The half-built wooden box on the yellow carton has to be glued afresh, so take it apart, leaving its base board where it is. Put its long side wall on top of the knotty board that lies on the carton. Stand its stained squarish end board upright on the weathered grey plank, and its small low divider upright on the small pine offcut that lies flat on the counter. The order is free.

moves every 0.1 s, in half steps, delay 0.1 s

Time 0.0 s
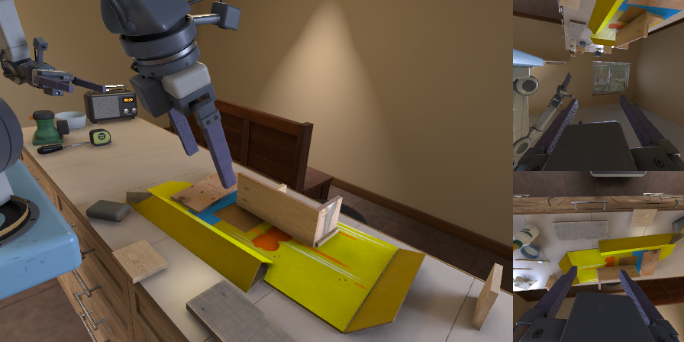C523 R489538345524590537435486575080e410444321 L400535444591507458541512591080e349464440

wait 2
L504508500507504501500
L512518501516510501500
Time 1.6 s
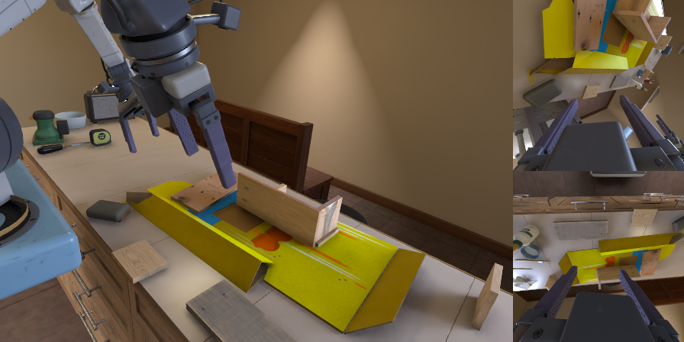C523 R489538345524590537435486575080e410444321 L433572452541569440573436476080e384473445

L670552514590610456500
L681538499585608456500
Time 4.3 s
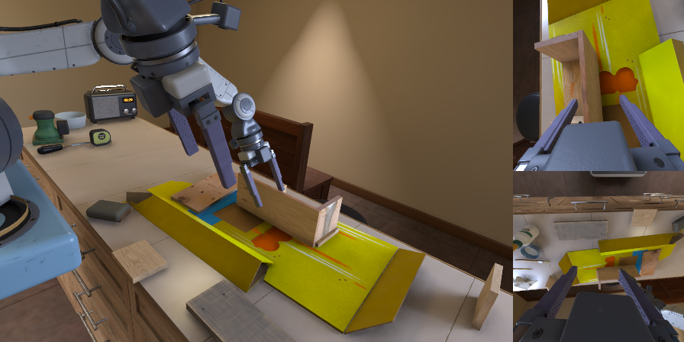C523 R489538345524590537435486575080e410444321 L519596434540591489433521429080e434503416

L500498500500500500460
L500498500500500500460
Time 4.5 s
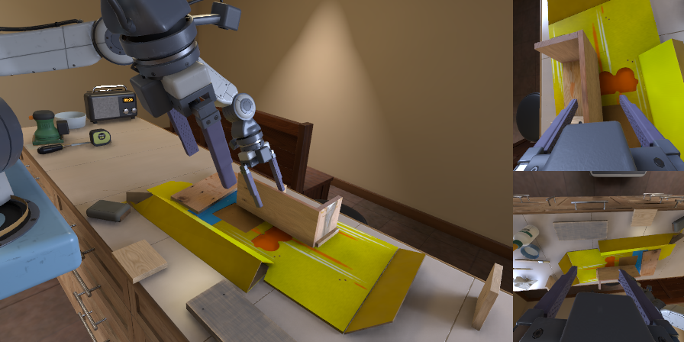C523 R489538345524590537435486575080e410444321 L519596434540591489433521429080e434503416

L500500500500500500460
L500500500500500500460
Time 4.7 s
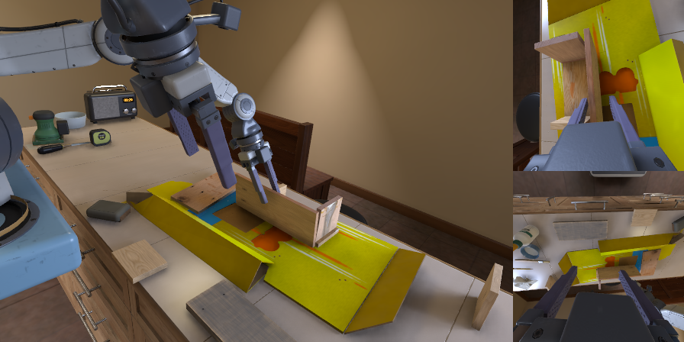C523 R489538345524590537435486575080e410444321 L519596434540591489433521429039e434503416

L500500500
hold
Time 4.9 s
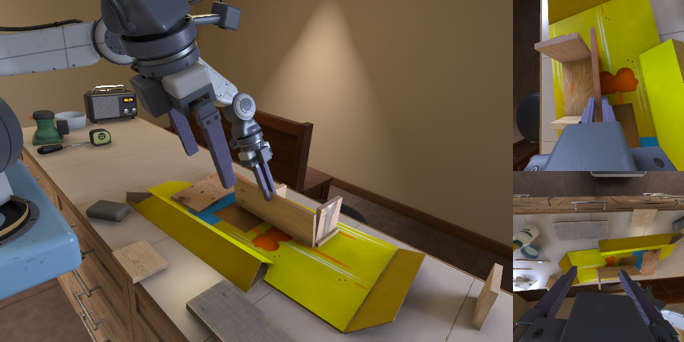C523 R489538345524590537435486575080e410444321 L519596434540591489433521429010e434503416

hold
L499498498
L496488495
L491476491
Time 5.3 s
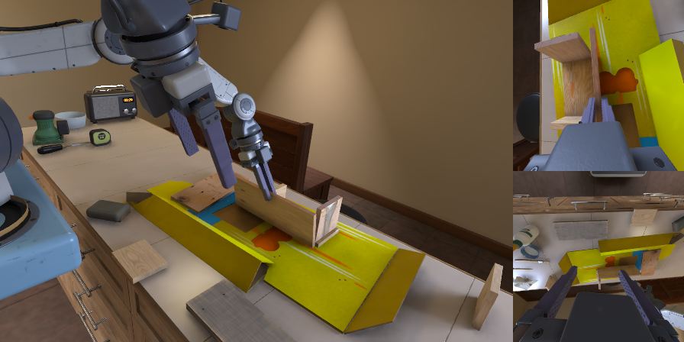C523 R489538345524590537435486575080e410444321 L519596434540591489433521429010e434503416

L486458484
L481446478
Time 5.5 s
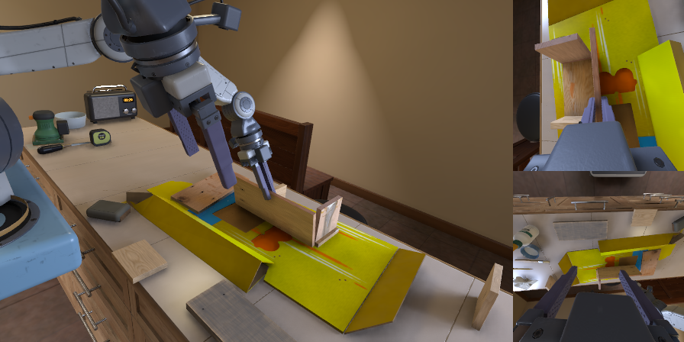C523 R489538345524590537435486575080e410444321 L519594433540591488433521429010e433501416

L482448480
L483458483
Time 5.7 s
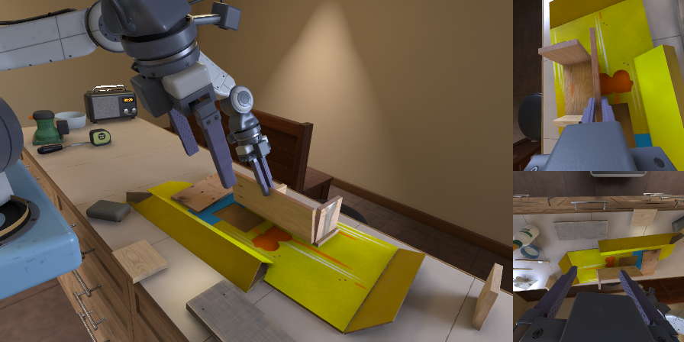C523 R489538345524590537435486575080e410444321 L517590431540591489433521429010e432496415

L489476492
hold
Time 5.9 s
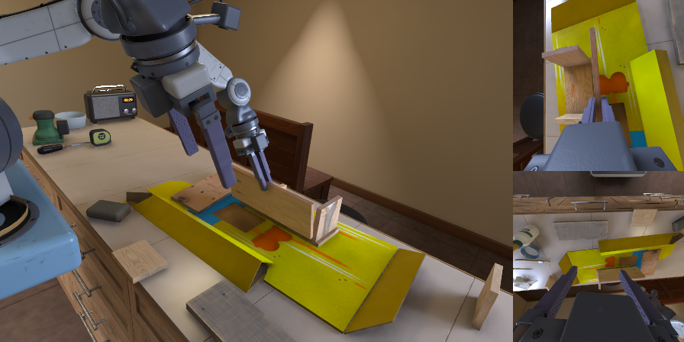C523 R489538345524590537435486575080e410444321 L515585429540591489433521429010e430491413

hold
hold
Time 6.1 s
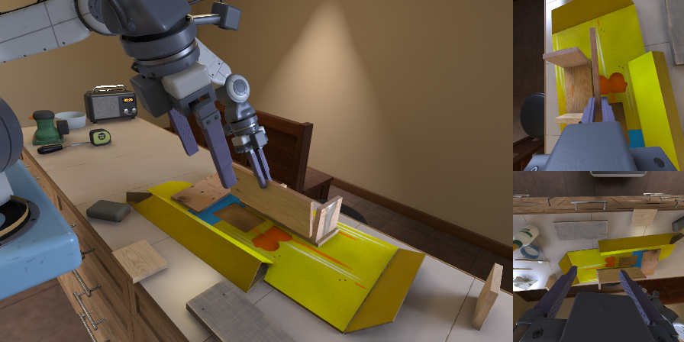C523 R489538345524590537435486575080e410444321 L515585429540591488433521429010e430490413

R504502505499494498497 L493494503496496502500
R510504511496488495490 L485488509494490505500
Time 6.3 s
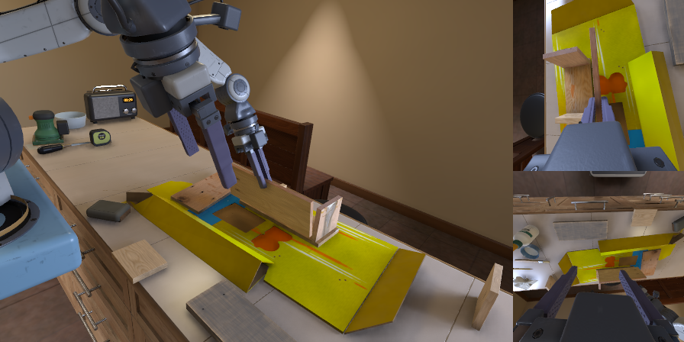C523 R489538345524590537435486575080e410444321 L515585429540591488433520429010e430490413

R516508519494480492500 L473482517488480508500
R521510526493472490493 L464476526485474511500
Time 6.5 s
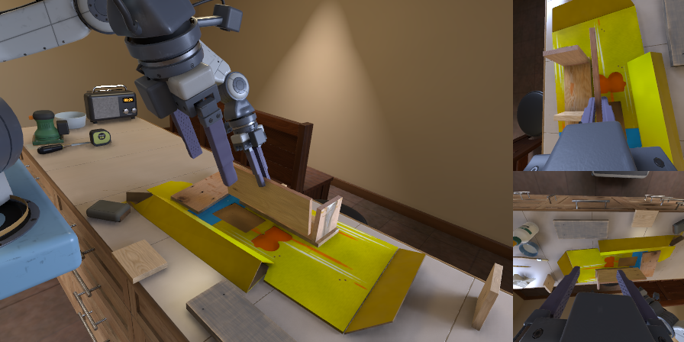C523 R490538346523590536432488572070e412444321 L513584430539591488435518426010e430490414

R526514532491466486500 L454472530480470514500
R529516537489462485497 L450472534478468515500
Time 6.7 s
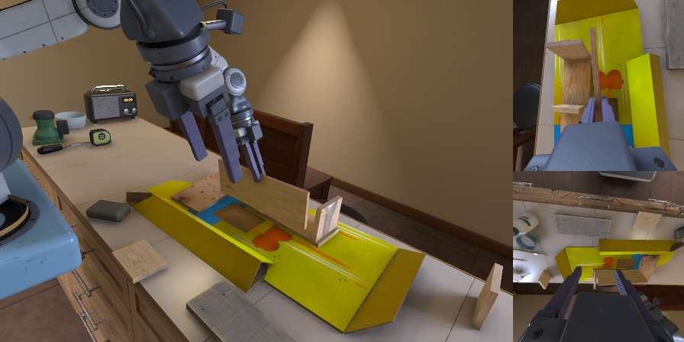C523 R492539349523590536425492566063e414444320 L510581432537592486442512420010e428488415

R531516538489460485500 L449476537475464514500
R532516540489460485500 L450476539477464513500
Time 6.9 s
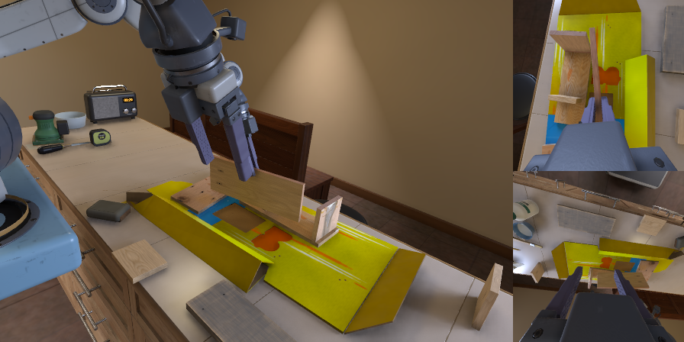C523 R496541353523591536416500554060e421443320 L504579436534592483452501412010e425485418

R532518540489460485500 L451480541475464512500
R532518540488458484500 L451482543474466510500
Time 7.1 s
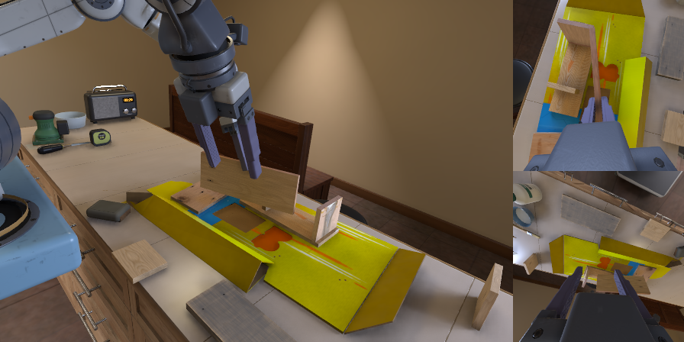C523 R498542356522591535411504546060e423443321 L501577439533592481460495408010e424484420

R531516538490458483500 L452484544473466508500
R531516538490458483500 L454488544475466507500
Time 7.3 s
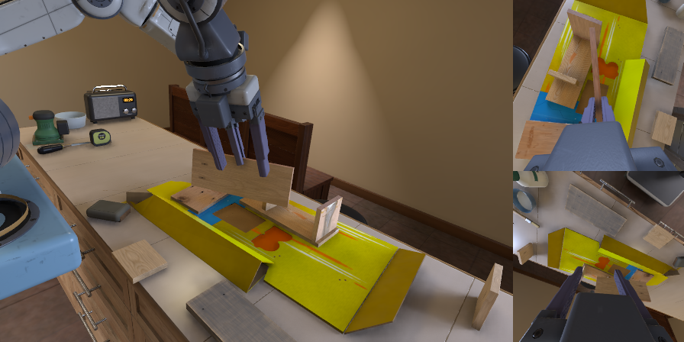C523 R501544359522591535406510534060e428443322 L497576443532592476471486405010e421483423

R531516538489460485500 L455490545474464506500
R532516540489460485500 L455492545473464504500
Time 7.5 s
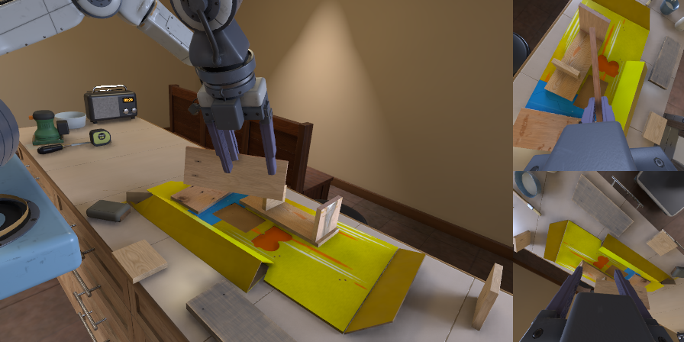C523 R504545363522591534403516521060e432443323 L493575447533590473481478404010e419483426

R532518540489460485500 L457494549472464502500
R531518538489460485500 L458498548472466502500
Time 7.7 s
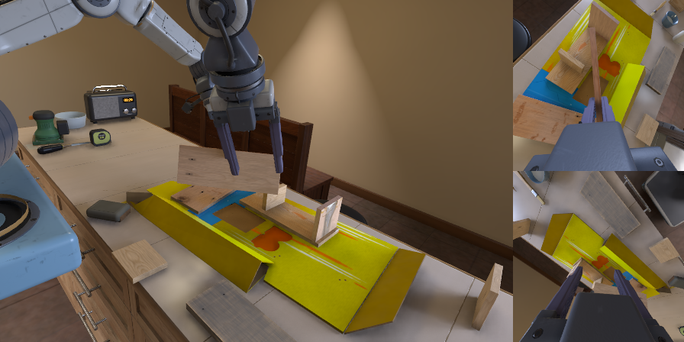C523 R507547367522592534402521505060e439444326 L488574452536588468495468406010e415483431

R533518538488458484500 L458502548471466500500
R533518538490458483500 L458504548472466497500
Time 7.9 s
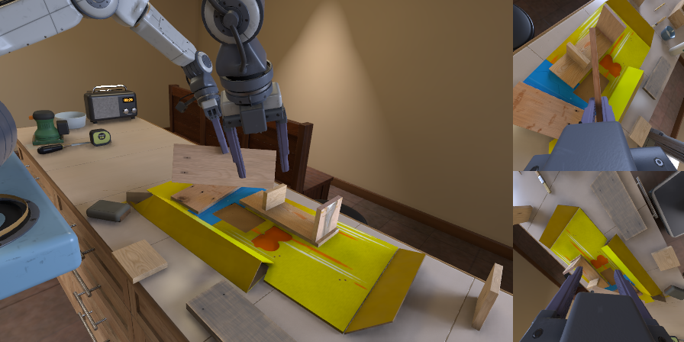C523 R510549370522592533404526492060e443445328 L484574457540585465505460409010e412484435

R531518538491458485500 L459506550474464497500
R531518538489460485500 L462508551473464495500
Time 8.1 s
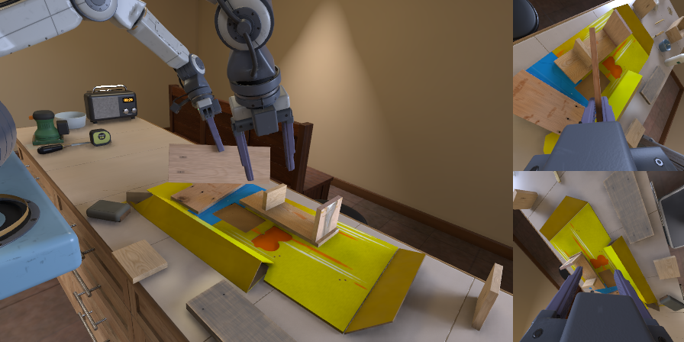C523 R513551374522592533407530478060e447446330 L480575461545581462514452414010e409485439

R532518540489460485500 L464512550473464495500
R532518540488460484500 L466516549472466493500
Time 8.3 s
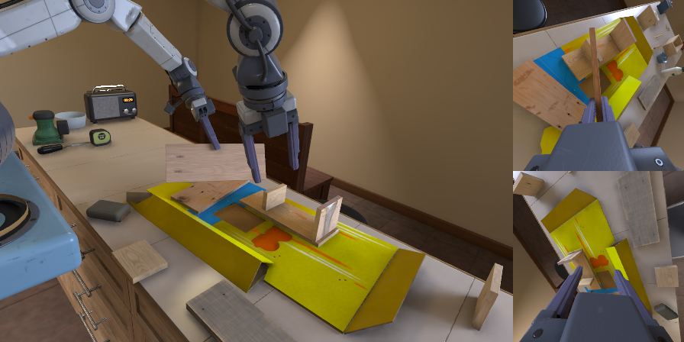C523 R516553377522592532412533466060e451447333 L477576465550577461523445420010e406487442

R531518538490460483500 L466518549473466490500
R531520538489460485500 L468524550474466488500
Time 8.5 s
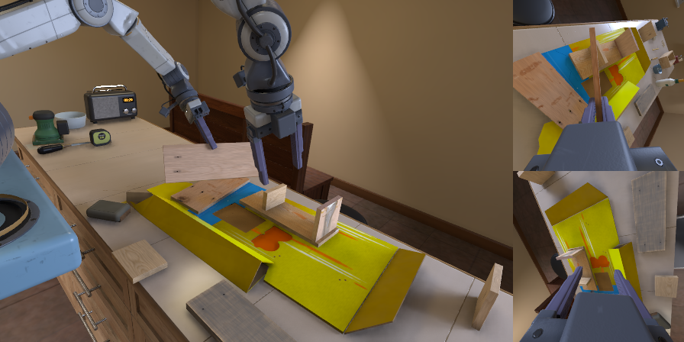C523 R519554381523592531419536454060e454449335 L474577470556573461530438428010e404489446

R531520538489458485500 L470528549476464487500
R533520538489458485500 L473532546476464487500
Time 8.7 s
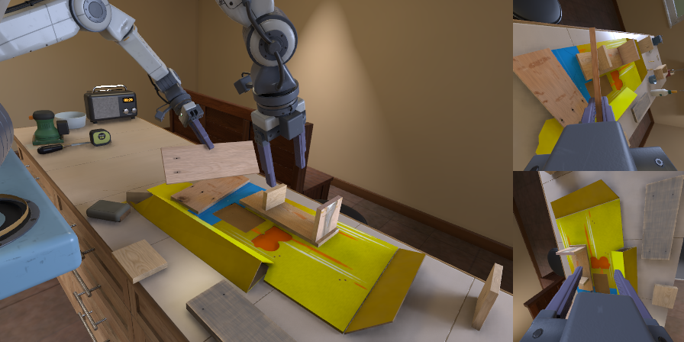C523 R522556384523592531427537442060e457450338 L471580474563567462534431436010e400492450

R533520538490458483500 L475536545478464486500
R531520538490460483500 L476540542477466484500
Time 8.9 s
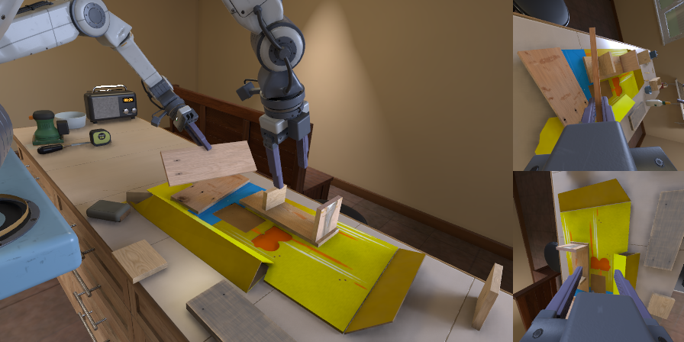C523 R524557387523592531435538435060e459451339 L470582477569563464538427443010e399493451

R531520538488460484500 L480546538478464482500
R531520538489460485500 L483548534480464481500
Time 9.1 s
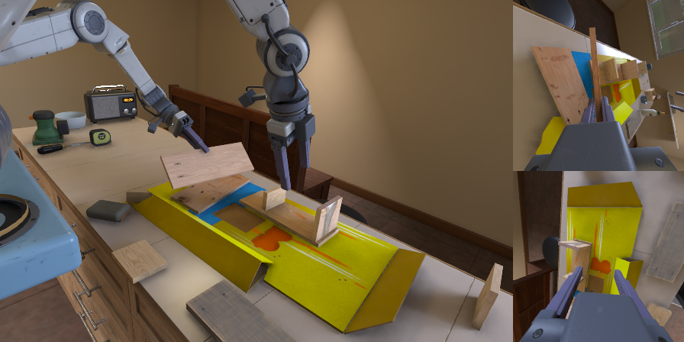C523 R527559390524592531445539426060e462453342 L468586481575557468539421453010e397497454

R532520536489460485500 L487552528482464480500
R530522537489458485500 L491554524482466480500
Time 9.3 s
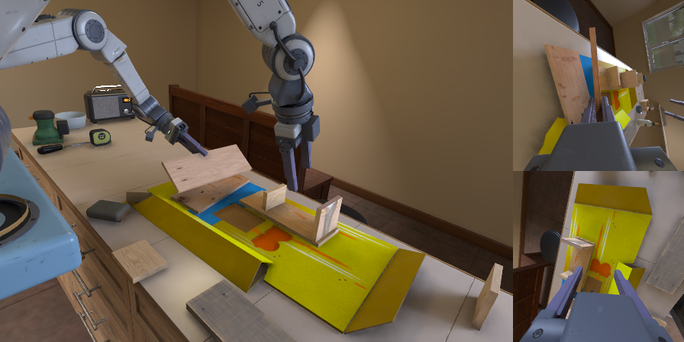C523 R530561394524592530457538418060e465456344 L466591484582551473539416462010e394501457

R531522538488458484500 L494556520484468481500
R531522538488460484500 L496552515488472484500
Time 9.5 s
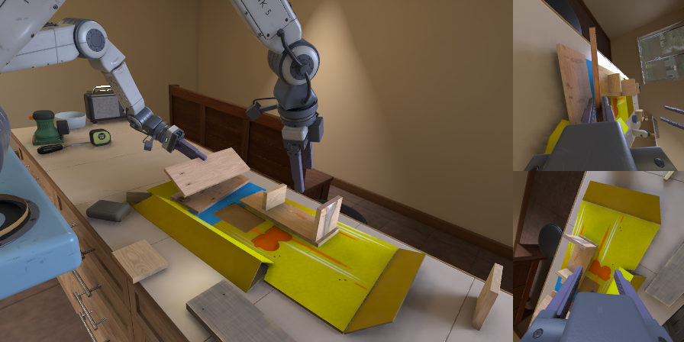C523 R532563397524592530470536412060e467458347 L466596486587544480537412471010e393507459

R531522538489460485500 L496544511492480488500
R530522537489460485500 L496534506494488492500
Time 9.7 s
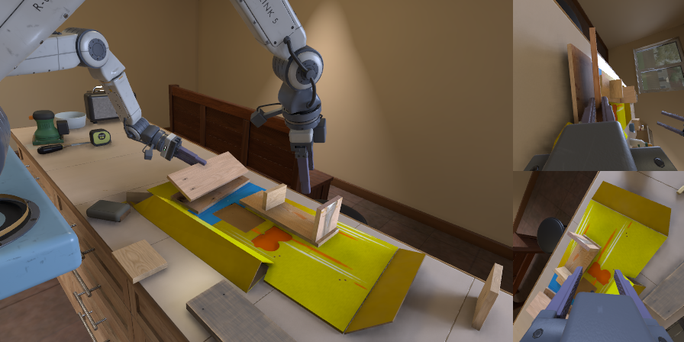C523 R536566401525592529486533407060e471462351 L465601488591538487535409478010e392514461

R530524537489458485500 L497524504
R530524537490458483500 L498516501498498496540
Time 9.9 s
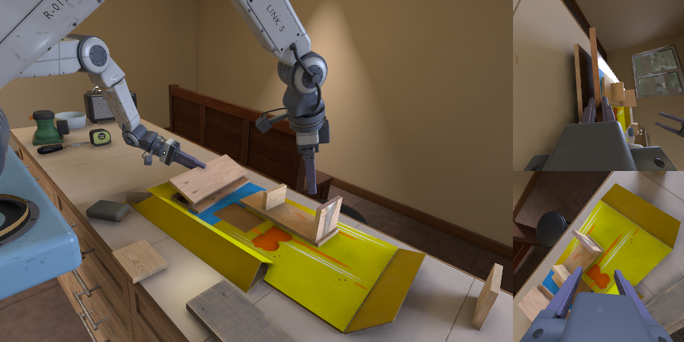C523 R539568405526592529500530405060e474465353 L465604488592537488534408480010e392517462

R530526537490458483500 L500506500499498498540
R530526537489460485500 L499504498500500500540
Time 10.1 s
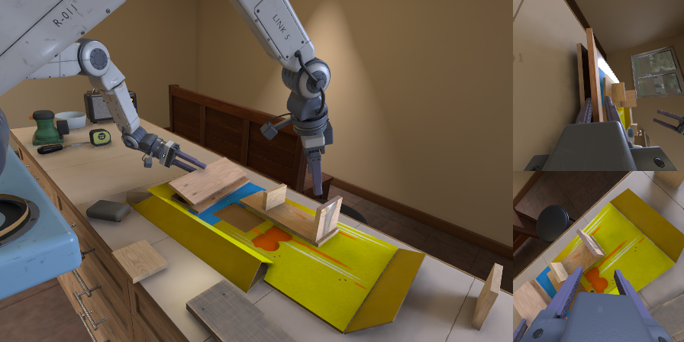C523 R542570408527592530514527405060e476468355 L465605488593536489533408480050e392518462

R529526535489460485500 L499500498500500500527
R529526535489460485500
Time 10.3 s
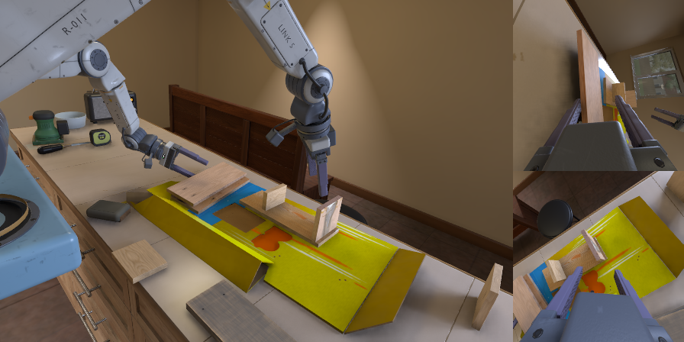C523 R544572410527592529524523406060e477470356 L465605488593536489533408480075e392518462

R529530533490460483500
R529532533488460484500
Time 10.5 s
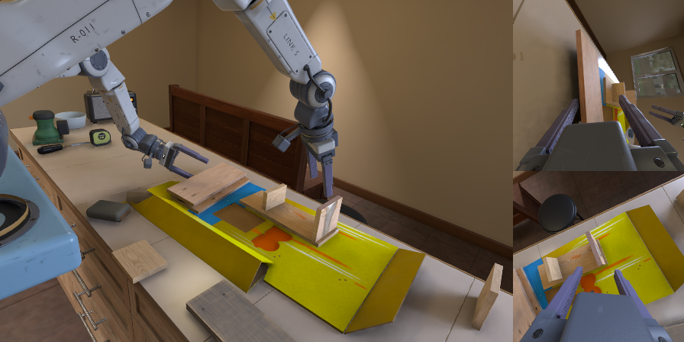C523 R546574413527592530536519409060e479474359 L465605488593536489533408480077e392518462

R528534531488458484500
R526534532489458485500
